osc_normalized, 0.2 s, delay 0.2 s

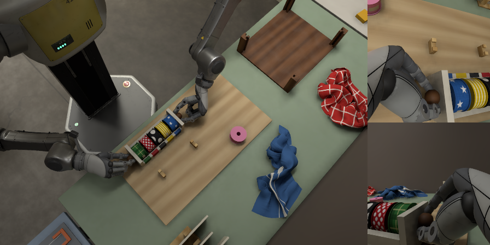R 489 -128 57, 34 77 -54, 84 0 54, 13, tips 15 29 135, 17 69 136, 7 47 80, -10 43 71. L 494 116 54, -37 -76 -53, -82 0 57, 12, tips 15 -30 134, 16 -70 136, 7 -47 80, -11 -43 71. Base. Camera 798 -164 1093, -25 24 -94, 69 72 0

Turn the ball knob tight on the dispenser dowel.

[0.008, -0.003, -0.001, -0.003, 0.233, -0.001, 1.00, 0.004, 0.062, -0.020, 0.009, -0.063, -0.020, 0.000, -0.001, -0.024, 0.000, 0.003, -0.013, -0.006, 0.001, 0.006, 0.000, -0.233, 0.007, 1.00, 0.010, -0.063, -0.020, 0.013, 0.055, -0.026, 0.000, 0.000, -0.009, 0.000, 0.000, -0.006, 0.000, 0.000, 0.000]
